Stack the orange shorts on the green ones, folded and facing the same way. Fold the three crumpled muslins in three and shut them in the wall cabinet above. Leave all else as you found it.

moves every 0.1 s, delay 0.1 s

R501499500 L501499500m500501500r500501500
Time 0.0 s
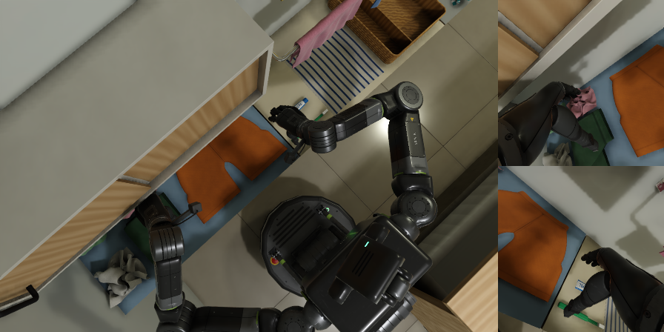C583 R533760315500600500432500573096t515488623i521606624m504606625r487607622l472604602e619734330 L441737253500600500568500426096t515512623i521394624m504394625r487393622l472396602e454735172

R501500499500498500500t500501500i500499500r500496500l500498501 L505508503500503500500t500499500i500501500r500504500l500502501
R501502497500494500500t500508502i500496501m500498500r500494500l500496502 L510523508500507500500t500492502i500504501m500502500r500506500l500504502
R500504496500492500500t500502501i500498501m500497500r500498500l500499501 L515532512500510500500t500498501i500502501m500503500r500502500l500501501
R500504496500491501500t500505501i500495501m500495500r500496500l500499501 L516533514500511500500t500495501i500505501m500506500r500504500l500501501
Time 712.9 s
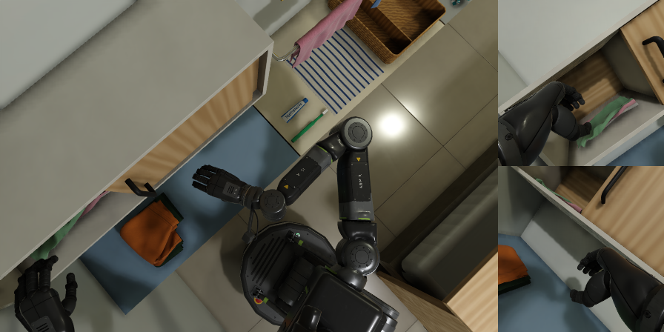C583 R472735268445581522425441530044t514517624i521576625m504576625r487577622l472580610e576724301 L408668220475577558543563435040t515481624i521426625m504425625r488425622l473423609e439719152

L517500501512493490500
L517500502512493490500e501515502
L517501503512494490500e500514498
L517502504513494490500t500501500r500499500l500499500e501514500
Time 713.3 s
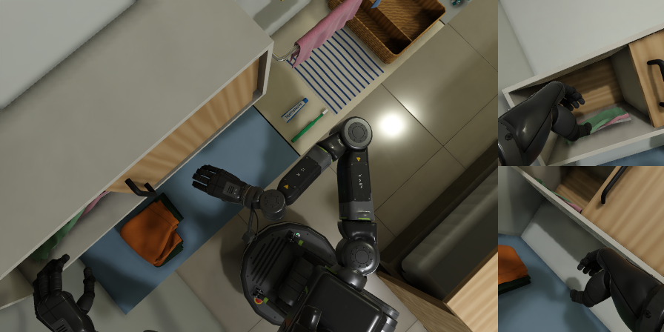C583 R472735268445581522425441530044t514517624i521576625m504576625r487577622l472580610e576724301 L415668222479569570558566452041t515481624i521425625m504425625r488424622l473423609e439726155

L517501504513494490500e502513502
L517502506512494490500i500499500m500499500e501510500
L517501507512493490500e501507499
L516502507512493490500e501506499
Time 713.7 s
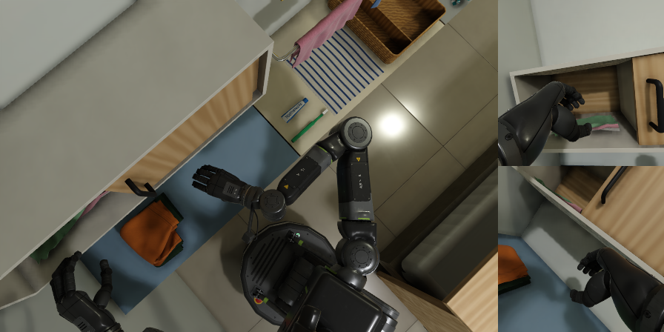C583 R472735268445581522425441530044t514517624i521576625m504576625r487577622l472580610e576724301 L422669225482558580571564470042t515482624i521425625m504425625r487424622l473422609e440731155

L516502508512494490500e501505500
L516502509512494490500e501503502
L517502510513494490500e501502504
R500499499 L517502511513494490500e502500506
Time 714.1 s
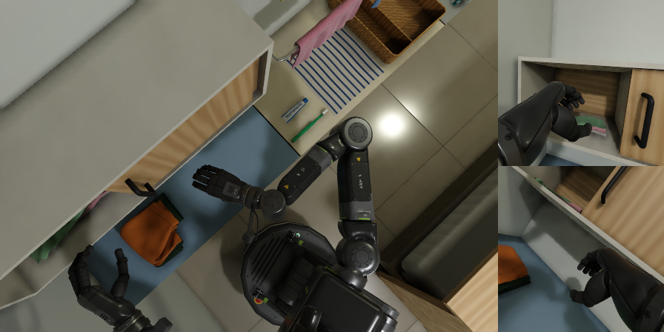C583 R472735268445581522425441530044t514517624i521576625m504576625r487577622l472580610e576724301 L429669229482546587582556488043t515482624i521424625m504424625r487423622l473422609e440733155

L518502513512494490500e504498509
L520502514512493490500e505496512
L521503514512493490500e505495513
L520503514512494490500e505494514
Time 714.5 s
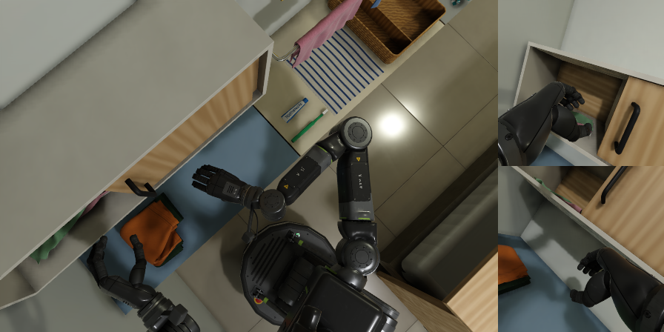C583 R472735268445581522425441530044t514517624i521576625m504576625r487577622l472580610e576724301 L437670235479532592590544506043t515482624i521424625m504424625r487423622l473422609e442732159

L519502514513494490500e506493515
L519503514513493490500e508492517
L518502513512493490500e509490517
L517502512512494491500e509490517
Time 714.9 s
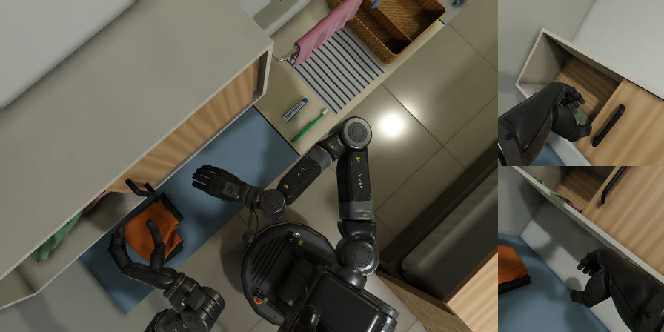C583 R472735268445581522425441530044t514517624i521576625m504576625r487577622l472580610e576724301 L445672242473518595594527521043t515482624i521424625m504424625r487423622l473422609e445729165

L515501511512494491500e512494520
L513502510512494490500e514498521
L509499511509495493500e511494516
L504499513506497496500e505489508
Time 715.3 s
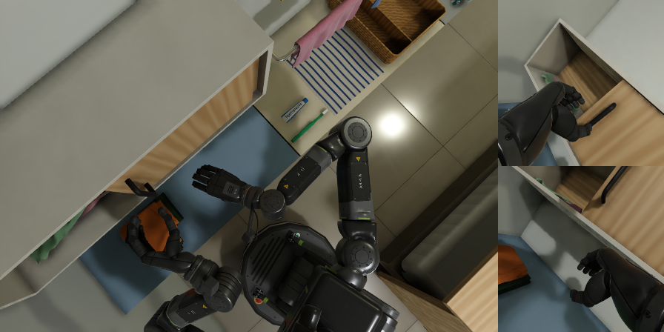C583 R472735268445581522425441530044t514517624i521576625m504576625r487577622l472580610e576724301 L451672247466505594594509533043t515482624i521424625m504424625r487423622l473422609e449727173

L498499515504498496500e502486503
L495500516504498496500e502487503
L497500510e501492502
hold
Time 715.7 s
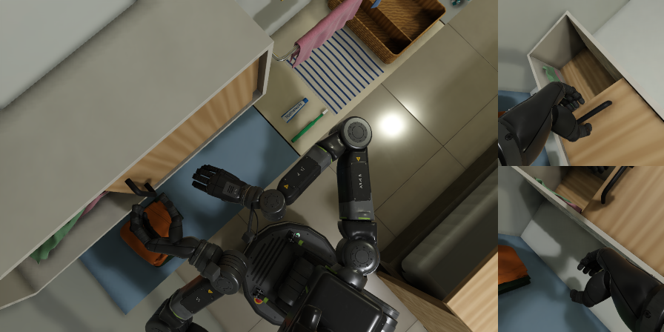C583 R472735268445581522425441530044t514517624i521576625m504576625r487577622l472580610e576724301 L451672254462501593593501538043t515482624i521424625m504424625r487423622l473422609e451722176

hold
hold
hold
hold
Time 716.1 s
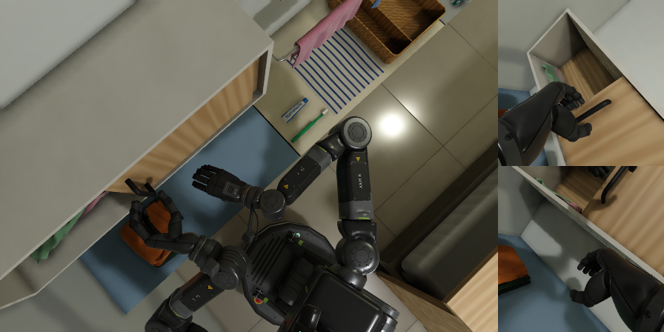C583 R472735268445581522425441530044t514517624i521576625m504576625r487577622l472580610e576724301 L450672255462500593593500538043t515482624i521424625m504424625r487423622l473422609e451721176

L500499498
L499499497
hold
hold
hold
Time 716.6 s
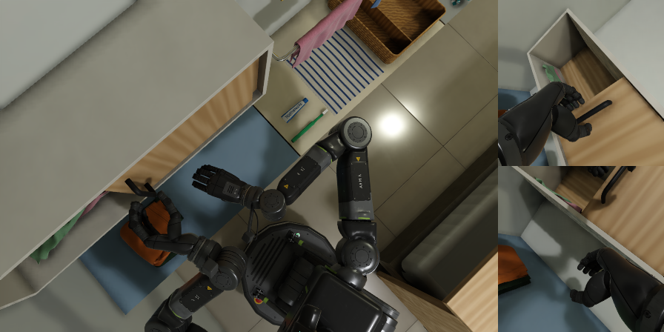C583 R472735268445581522425441530044t514517624i521576625m504576625r487577622l472580610e576724301 L450672255462500593593500538043t515482624i521424625m504424625r487423622l473422609e451721175

L499499502t500498500i500501500m500501500r500501500l499500500e500497499
L497499506t501494500i500503500m501502500r500503500l499502500e499494498
L495499508t500500501i499500500m500501500l500502500e499492498
L496499509t500495500i500503500m500502500r500505500l500505500e500493500
L496498508t500499500i500502500m500502500r500502500l500502500e500492500
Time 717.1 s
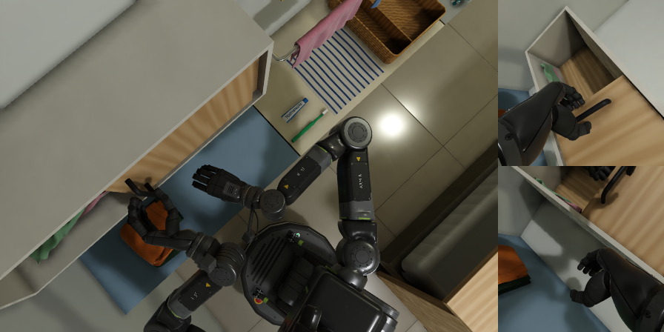C583 R472735268445581522425441530044t514517624i521576625m504576625r487577622l472580610e576724301 L449673258462501593593500538038t515479624i521426625m504425625r488426622l472423609e451719175

L497499507t500496499r500502500l500503500e500493500
L498499504t501488497i500506499m500504499l500501500e500495500
Lt499500500i500501500m500501500
Lt500495500i500503500m500502500
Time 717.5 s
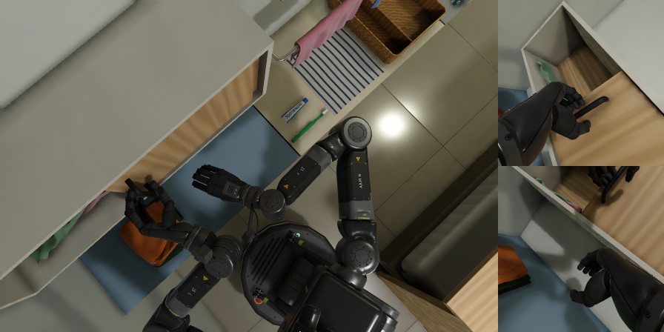C583 R472735268445581522425441530044t514517624i521576625m504576625r487577622l472580610e576724301 L447672261462500593593500538030t515473623i521429625m504428625r488429622l472427609e451716175

Lt499506502i500499501
Lt500502501i500501500m500502500r500503500l500503500
Lt500499500i500501500m500501500
Lt501492498i500504499m500502499r500504500l500504500
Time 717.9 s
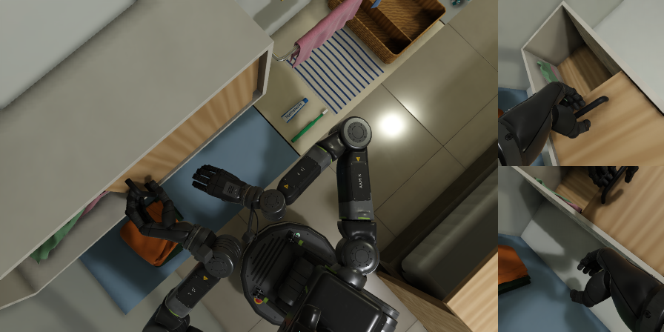C583 R472735268445581522425441530044t514517624i521576625m504576625r487577622l472580610e576724301 L447672261462500593593500538029t515474624i521431625m504430625r488431622l472428609e451716175

Lt500498500i500504500m500504500l500503500
Lt500496499i500502500m500501500
Lt500503501m500500501
Lt500500501m500500501r500503500l500503500
Lt501493498i500504499m500503499
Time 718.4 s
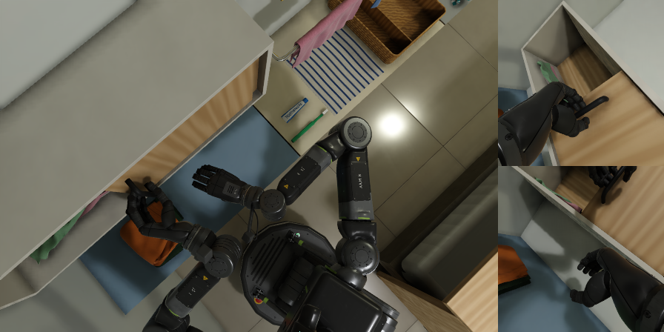C583 R472735268445581522425441530044t514517624i521576625m504576625r487577622l472580610e576724301 L447673261462500593593500538021t515469624i521434625m504432625r488434622l472432609e451716175

Lt500499500i500503500m500505499
Lt500495499i500502500m500502500
Lt499503502i500499501
Lt500498500i500501500m500501500
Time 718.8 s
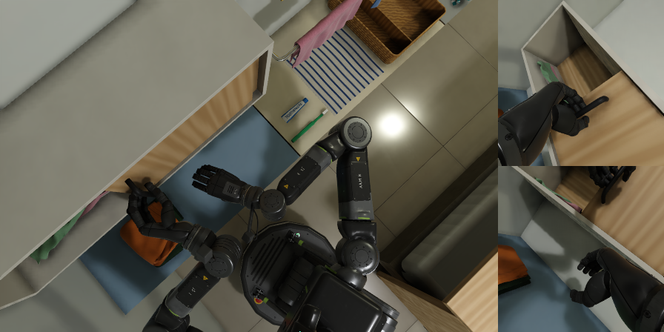C583 R472735268445581522425441530044t514517624i521576625m504576625r487577622l472580610e576724301 L447673261462500593593500538015t516466623i521437625m504436625r488436622l473434609e451716175

Lt500492498i500505499m500503499r500502500l500502500
Lt500501500i500501500m500501500
Lt500497499i500501500
Lt501493498i500503499m500501500r500501500l500501500
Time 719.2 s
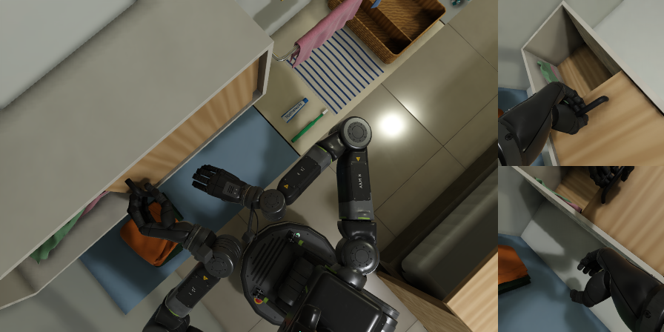C583 R472735268445581522425441530044t514517624i521576625m504576625r487577622l472580610e576724301 L447673261462500593593500538011t515464623i521439625m504437625r488438622l473436609e451716175

Lt501487496i499506498m500503499r500503500l500503500
Lt502482493i499509497m500505498r500503500l500503500
Lt502484493
Lt501489495i500505498m500503499r500502500l500502500
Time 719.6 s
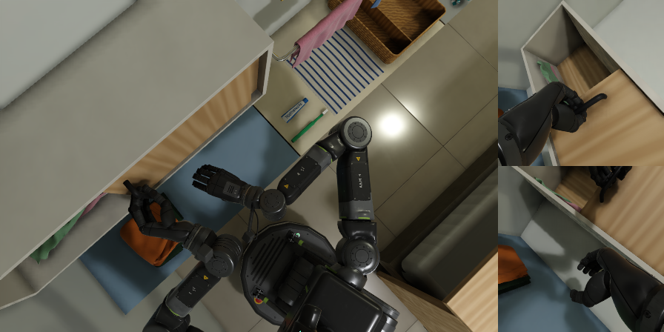C583 R472735268445581522425441530044t514517624i521576625m504576625r487577622l472580610e576724301 L447673262462501593593500538000t516454620i520444623m504441624r488441622l472438609e451716175

Lr500502500
Lt502484493i500509497m500503499
Lt503483492l501503499
Lt503482491i499510496m500503499r500501500
Lt503482491i499511495m500503499r500502500
Li499512496
Ll500503499
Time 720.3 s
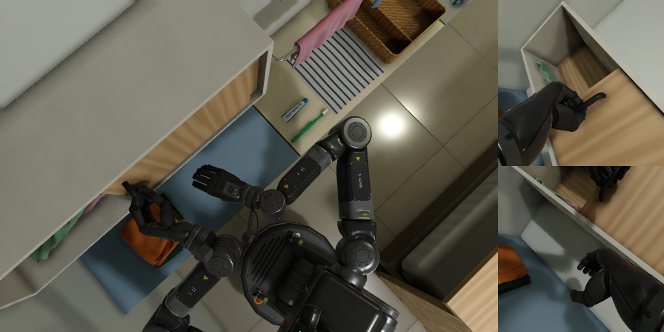C583 R472735268445581522425441530044t514517624i521576625m504576625r487577622l472580610e576724301 L447673262462500593593501538000t515452620i520444623m504446622r488444622l472438610e450716175

Lm501502500r500501500
Lt503481491i500513495m501503500r500501500
hold
Lr500501500
L500498497t504480490m500503499r500502500
L497498495i499514494m500504498
L493498492501499500500
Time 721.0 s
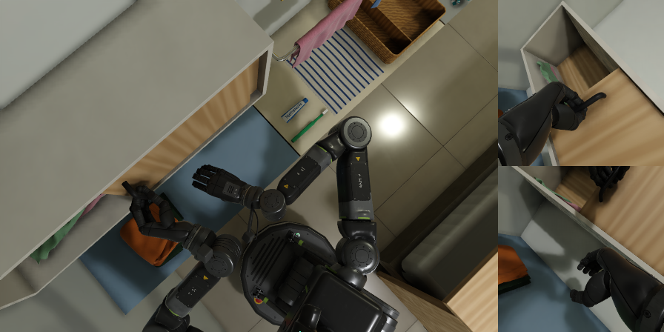C583 R472735268445581522425441530044t514517624i521576625m504576625r487577622l472580610e576724301 L447672262462500593593501538000t515452621i521445624m505447623r488447622l472438609e450716175

L490499488501498500500
L488499486l501502500
L485498484500497499500
L482498482500496499500e492500487
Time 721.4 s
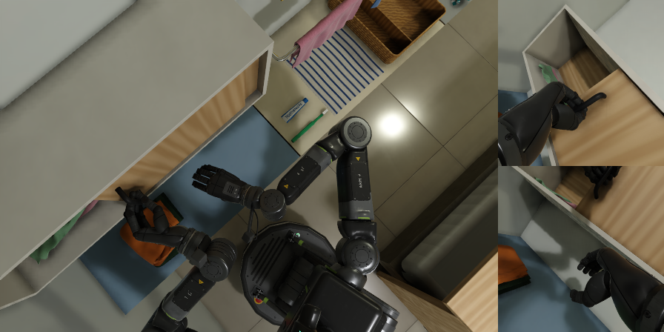C583 R472735268445581522425441530044t514517624i521576625m504576625r487577622l472580610e576724301 L443672258461500592592501539000t515452621i521445624m505447623r488447622l472438609e448717172

L480499479500496500500l501503499e491501485
L478499477500496500500t503480489e490503483
L478499477500495500500e491503484
L478499477500494500500e492501485
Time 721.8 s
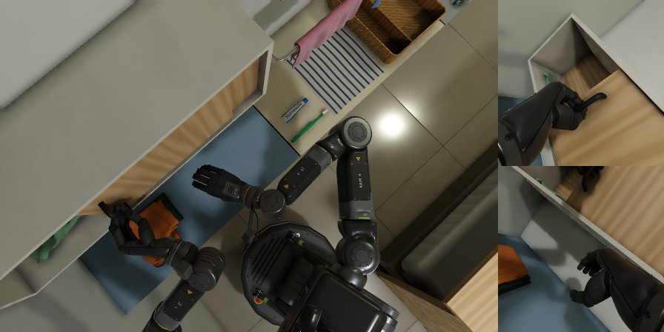C583 R472735268445581522425441530044t514517624i521576625m504576625r487577622l472580610e576724301 L434672251455500589589501545000t515452621i521445624m505447623r488447622l472438609e444718166

L478499477501493499500l501502500e493501486
L477498476501493499500
L477498476500493500500
L476499475500493500500l501503499
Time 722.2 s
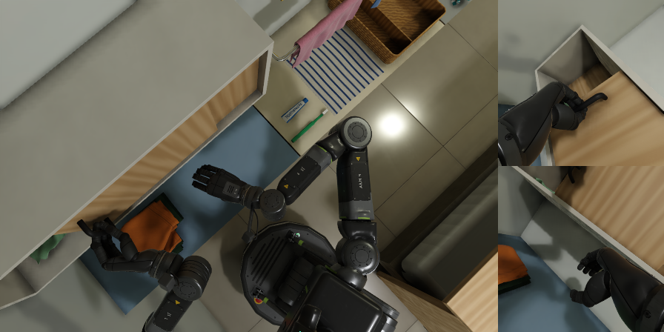C583 R472735268445581522425441530044t514517624i521576625m504576625r487577622l472580610e576724301 L424672242447500585585500553000t515452621i521445624m505447623r488447622l473438610e441719159

L475499474500493500500e493501483
L476498475500494500500e494500483
L485498483500496499500e497500490
hold
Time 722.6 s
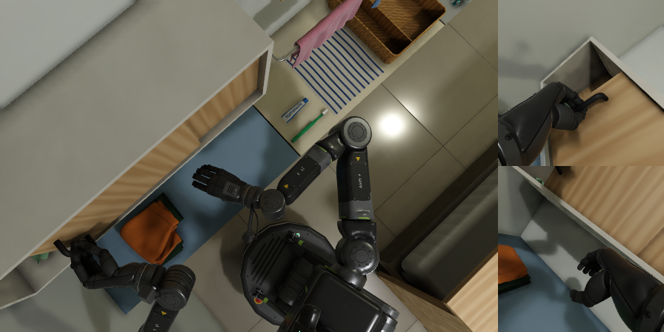C583 R472735268445581522425441530044t514517624i521576625m504576625r487577622l472580610e576724301 L413672232439500579579501561000t515452621i521445624m505447623r488447622l473438609e438720152

hold
hold
hold
Le503513510
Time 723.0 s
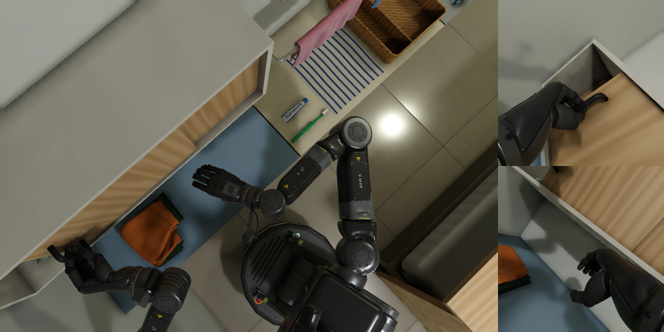C583 R472735268445581522425441530044t514517624i521576625m504576625r487577622l472580610e576724301 L411672231438500579579500562000t515452621i521445624m504447623r488447622l473438609e438720151

Le507526520
Lr501504498e511531525
Ll500502499e515530526
Lr500503499e518529528
